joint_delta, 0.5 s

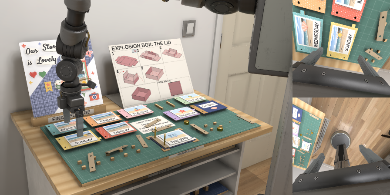R joints 158 7 -123 137 -27 33 -141, 304 -86 1318, 0 0 -100, 0 -100 0, 110. L joints 53 103 -124 89 -19 9 -140, 77 724 927, 0 0 -100, -64 -77 0, 110. Torso joints 917. Base. Camera -842 189 1448, 89 27 -37, 30 -95 3

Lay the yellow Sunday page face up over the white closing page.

R499499500500500499500500 L463457466448574527529500 B500500500
